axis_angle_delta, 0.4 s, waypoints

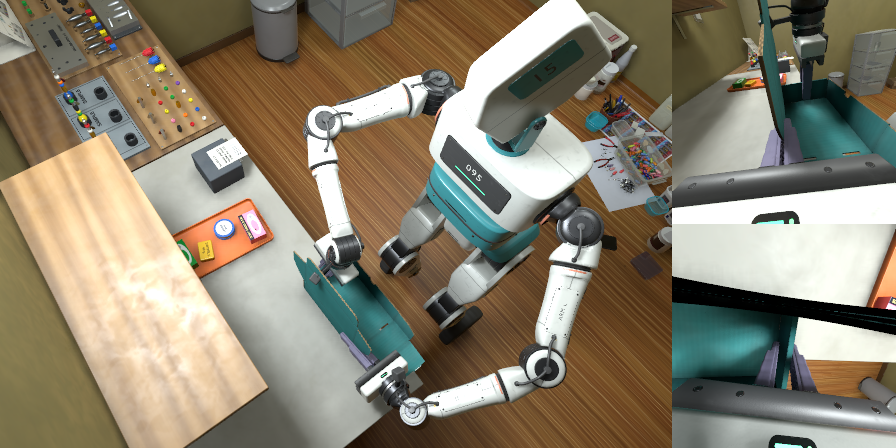R 472 -116 828, 1 -25 -97, 0 -97 25, 20. L 546 73 857, 0 -95 -31, -100 0 -1, 3. Base. Camera 807 281 2120, -31 -34 -89, -80 60 4

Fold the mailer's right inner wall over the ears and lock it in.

right rotation: -0.04 0.65 0.76 0.2; gripper: 3.2
left position: -0.2 -0.3 -0.4; rotation: 0.03 0.20 -0.98 1.0; gripper: 2.0
base: 0.0 0.0 0.1
